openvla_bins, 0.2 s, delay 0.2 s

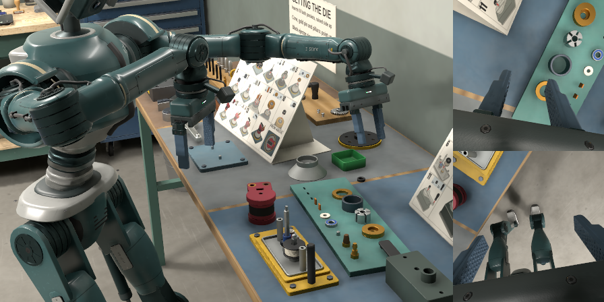R -60 0 1474, 6 92 39, -40 38 -84, 110. L 345 -34 1736, 20 98 9, -90 22 -37, 44. Base. Camera 832, -6 -92 -39

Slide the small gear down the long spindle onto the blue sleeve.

128 128 128 128 128 128 255 136 113 162 124 120 123 102 128 128 128
